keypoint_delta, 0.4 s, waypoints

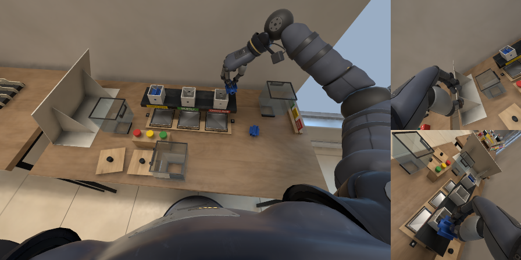R 145 396 467, 7 99 8, -100 7 -3, 0, tips 15 41 124, 24 52 126, 6 53 125, -10 43 56, -22 42 50. L -460 229 210, 0 97 25, 0 25 -97, 16, tips 15 -31 124, 24 -62 125, 7 -62 125, -9 -40 66, -21 -39 60. Base. Camera 1406, 0 85 52, 100 0 0

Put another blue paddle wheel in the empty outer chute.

R479512517485503478485500483t506536478i494479490m499483489r500499500l500500500 L500500500t499501500i500500500m500499500r500500500l500500499 B500500500
